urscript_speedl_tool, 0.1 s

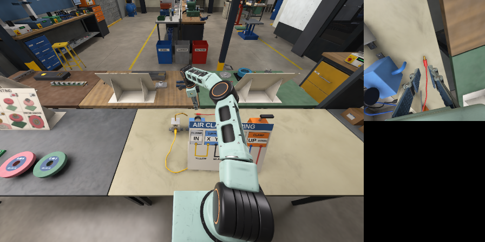R 109 624 703, 28 96 -1, 10 -2 99, 28. Base. Head 0 49. Camera 729, 0 75 66, 100 0 0

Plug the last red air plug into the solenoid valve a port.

speedl(in_tool([-0.016, 0.010, 0.169, -0.15, -0.35, 0.42]), a=5)
rq_move(203)
set_base([0.000, 0.000, 0.00])
set_head([0.00, 0.00])
